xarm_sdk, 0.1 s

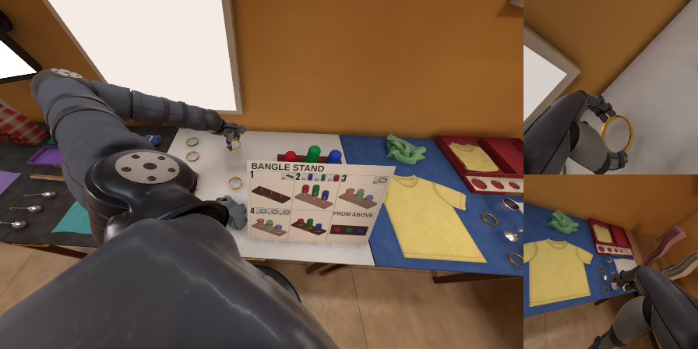R 502 -346 1182, 0 0 -100, 100 0 0, 96, tips 15 -12 123, 21 106 124, 4 106 125, -13 107 122, -28 104 102. L 413 542 871, 0 1 -100, -87 -49 0, 54, tips 15 -12 124, 24 -82 125, 6 -81 125, -10 -42 57, -22 -42 51. Base. Head 45 55. Camera 101 51 1433, 41 40 -82, 71 -71 0
right.set_servo_cartesian([502.5, -346.0, 1181.8, -180.0, 0.0, 90.0])
right.set_gripper_position(850)
right.move_thumb(14.9, -12.1, 123.1)
right.move_index(21.1, 105.6, 124.2)
right.move_middle(3.9, 106.3, 125.3)
right.move_ring(-12.5, 106.7, 121.6)
right.move_little(-28.2, 104.4, 102.2)
left.set_servo_cartesian([412.8, 541.5, 871.0, -180.0, 0.6, -60.7])
left.set_gripper_position(478)
left.move_thumb(15.1, -12.5, 124.4)
left.move_index(24.0, -81.8, 125.4)
left.move_middle(6.3, -81.0, 125.1)
left.move_ring(-10.2, -41.7, 56.5)
left.move_little(-21.8, -41.6, 51.3)
base.move(0.0, 0.0, 0.0)
head.move(44.9, 55.0)

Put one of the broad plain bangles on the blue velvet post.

right.set_servo_cartesian([502.9, -346.2, 1181.5, -180.0, 0.0, 90.0])
left.set_servo_cartesian([433.5, 513.9, 885.3, -180.0, 0.5, -63.0])
left.set_gripper_position(345)
left.move_thumb(16.1, -29.7, 122.3)
left.move_index(22.9, -71.7, 124.6)
left.move_middle(6.3, -72.9, 123.8)
left.move_ring(-10.5, -41.5, 56.8)
left.move_little(-21.3, -41.2, 51.5)
head.move(44.7, 55.0)
